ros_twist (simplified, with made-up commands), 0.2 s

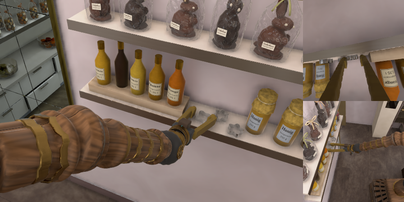R 902 -371 27, 89 -30 -35, 32 95 0, 59. Camera 151 -324 701, 75 15 -64, 23 -97 4

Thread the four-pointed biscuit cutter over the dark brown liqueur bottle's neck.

twist: {linear: {x: 0.000, y: 0.000, z: 0.000}, angular: {x: 0.00, y: 0.00, z: 0.00}}
gripper: {position: 0.040}
